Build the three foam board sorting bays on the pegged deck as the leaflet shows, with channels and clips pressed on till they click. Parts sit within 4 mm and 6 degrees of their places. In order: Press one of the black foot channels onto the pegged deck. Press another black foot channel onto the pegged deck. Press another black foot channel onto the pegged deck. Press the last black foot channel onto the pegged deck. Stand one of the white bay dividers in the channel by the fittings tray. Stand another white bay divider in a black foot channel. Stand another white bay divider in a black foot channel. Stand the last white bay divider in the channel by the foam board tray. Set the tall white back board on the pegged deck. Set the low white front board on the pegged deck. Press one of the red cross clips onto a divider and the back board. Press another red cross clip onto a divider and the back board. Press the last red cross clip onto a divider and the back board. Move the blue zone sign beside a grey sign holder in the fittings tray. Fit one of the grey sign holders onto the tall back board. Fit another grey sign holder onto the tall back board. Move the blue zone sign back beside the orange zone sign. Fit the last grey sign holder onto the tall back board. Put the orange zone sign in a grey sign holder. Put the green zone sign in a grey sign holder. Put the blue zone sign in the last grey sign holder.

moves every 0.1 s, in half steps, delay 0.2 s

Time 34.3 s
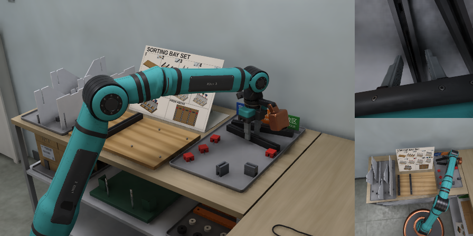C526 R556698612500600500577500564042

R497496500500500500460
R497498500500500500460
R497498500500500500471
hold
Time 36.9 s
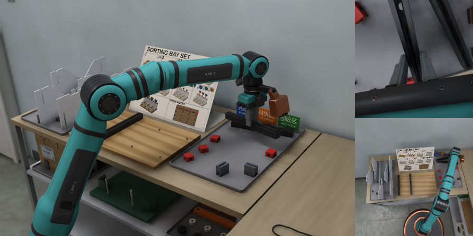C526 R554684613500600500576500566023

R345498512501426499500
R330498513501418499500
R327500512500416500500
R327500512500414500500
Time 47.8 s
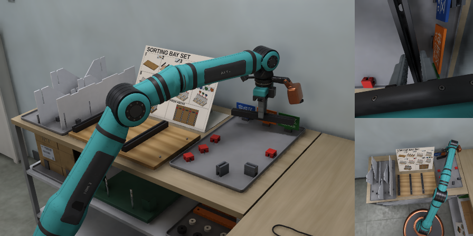C526 R568685631500600500547500588023

R424492473500468497500
R392494462500452497500
R368494451501442499500
R356496447500436500500
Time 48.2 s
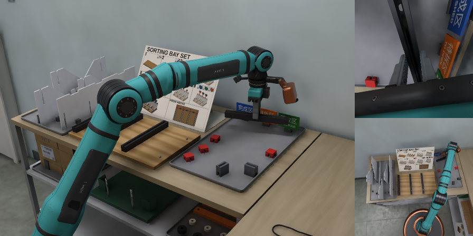C526 R560685628500600500534500594023

R350498444500434500500
R349500445500434500500
R349498445500434500500
R349498445499432501500
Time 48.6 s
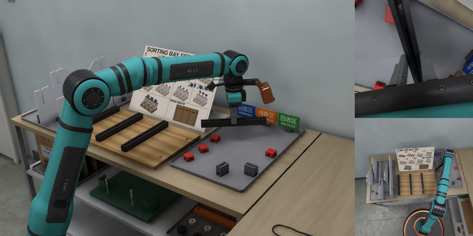C526 R536685619501600500497500600023

R349498445499432501500
R349502445499432501500
R351506445501434501500
R361512450501440501500
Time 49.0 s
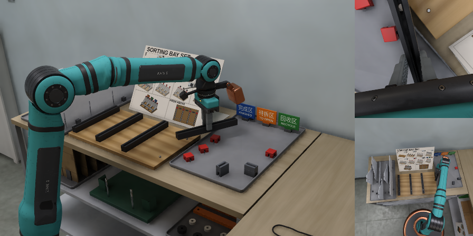C526 R510685610501600500457501590023

R377518454501446501500
R408516466500460500500
R437512477500472500500
R465506489
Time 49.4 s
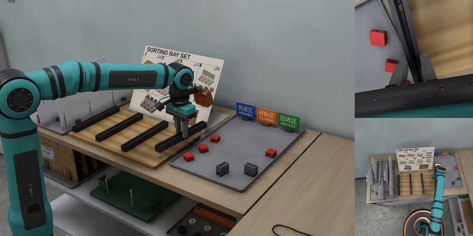C526 R487688601500600500428500569023

hold
R494498497
hold
hold
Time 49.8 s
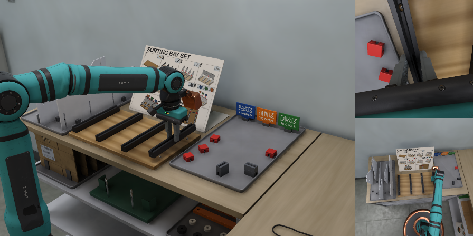C526 R481690600500600500422500563023

hold
hold
hold
R500498500
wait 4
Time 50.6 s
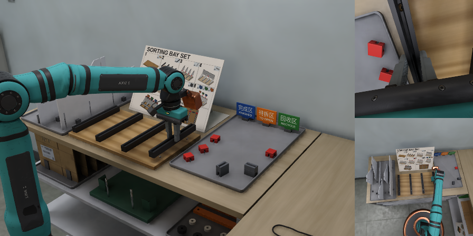C526 R481690599500600500422500563023

R499506499
R499516499499500501500
R497524500
R497524500
R496522498
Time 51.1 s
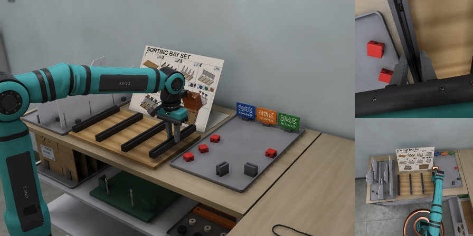C526 R481691599500600500422500563023

R497520497
R499516499
hold
hold
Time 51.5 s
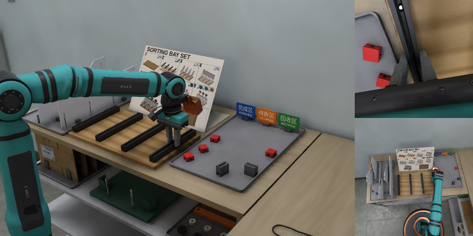C526 R481695599500600500422500563023

R497504500
R497502500500500500514
hold
hold
R499496499
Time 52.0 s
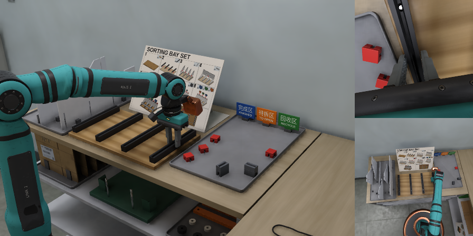C526 R481696599500600500422500563036

R499492499
R499480499
R497464500
R491438505
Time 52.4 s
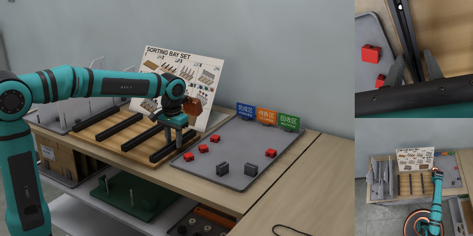C526 R481696599500600500422500563037

R481422515500500500486
R461416540
R439422566
R417430590
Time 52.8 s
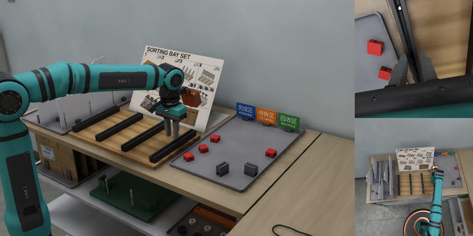C526 R480685601500600500422500563023

R405438601
R400440606
R398442611
R398440611
